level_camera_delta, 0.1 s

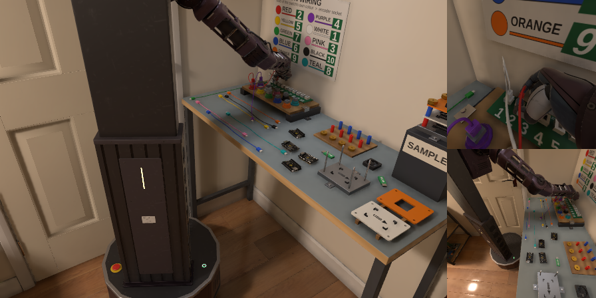R 258 572 1554, -32 83 46, 75 -7 66, 2, tips 14 29 90, 15 50 92, 6 37 53, -9 36 47, -18 35 42. Base. Camera 1446, 0 53 85, 100 -1 0

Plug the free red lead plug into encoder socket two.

R499500499499510499498t504524481i505478483m500500500r500499500l500500500 B500500500
